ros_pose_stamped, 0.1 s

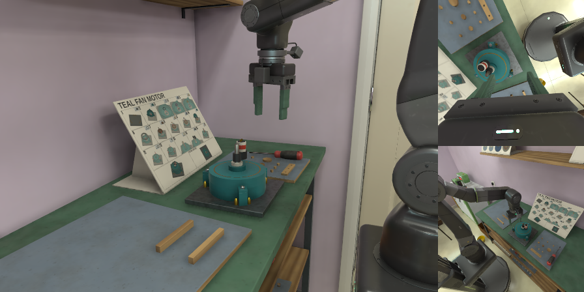R 401 -164 245, 1 0 -100, -90 43 -1, 70. Base. Camera 187 648 403, 39 -88 -28, -92 -40 -3
pose: {position: {x: 0.4007, y: -0.1638, z: 0.2452}, orientation: {x: -0.534, y: 0.846, z: -0.005, w: 0.004}}
gripper: {position: 0.0696}
base: {forward: 0.0000, left: 0.0000, turn_left: 0.000}

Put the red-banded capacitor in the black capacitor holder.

pose: {position: {x: 0.3925, y: -0.1609, z: 0.2480}, orientation: {x: -0.533, y: 0.846, z: -0.003, w: 0.003}}
base: {forward: -0.0001, left: 0.0000, turn_left: 0.000}
